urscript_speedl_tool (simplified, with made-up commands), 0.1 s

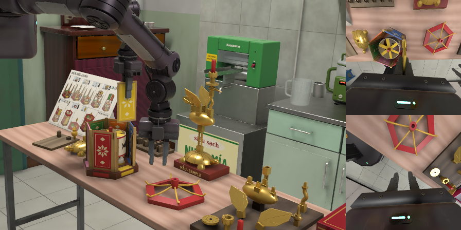R -22 461 1183, 0 100 1, 100 0 -7, 26. L -142 337 1475, 0 100 0, 62 0 -79, 4. Base. Camera 1392, 1 26 96, 100 -4 0

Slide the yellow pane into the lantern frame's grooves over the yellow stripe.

right: speedl(in_tool([0.000, 0.000, 0.000, 0.00, 0.00, 0.00]), a=5)
right: rq_move(194)
left: speedl(in_tool([-0.015, 0.014, 0.067, 0.00, 0.00, 0.00]), a=5)
left: rq_move(255)
set_base([0.000, 0.000, 0.00])
